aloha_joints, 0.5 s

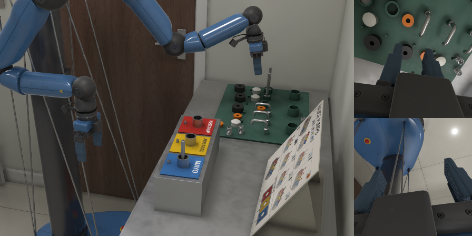R joints -1 -47 140 0 -93 1, 162 -215 92, 0 0 -100, 0 -100 0, 94. L joints 22 29 89 1 -108 -5, 586 411 202, 17 4 -99, 28 -96 0, 34. Torso joints 786. Base. Camera 892 -1373 925, -30 83 -47, 94 35 1
[0.377, 0.499, 1.550, 0.020, -1.877, -0.087, 0.36, -0.017, -0.812, 2.442, -0.002, -1.629, 0.022, 1.00, 0.786, 0.000, 0.000, 0.000]

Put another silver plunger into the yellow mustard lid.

[0.565, 0.673, 1.202, 0.042, -1.705, -0.202, 0.36, -0.018, -0.811, 2.442, -0.002, -1.630, 0.023, 1.00, 0.786, 0.000, 0.000, 0.000]
